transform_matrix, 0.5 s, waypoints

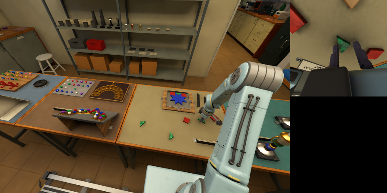R 528 -122 23, 0 0 -100, 80 -59 0, 35. Base. Camera 20 198 703, 70 12 -71, 17 -99 0
matrix: 0.594 0.804 -0.004 0.528 0.804 -0.594 0.001 -0.122 -0.002 -0.003 -1.000 0.023; gripper: 0.035
base: 0.000 0.000 0.000

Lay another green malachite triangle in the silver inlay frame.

matrix: 0.595 0.803 -0.003 0.529 0.803 -0.595 0.001 -0.123 -0.002 -0.003 -1.000 0.019; gripper: 0.000
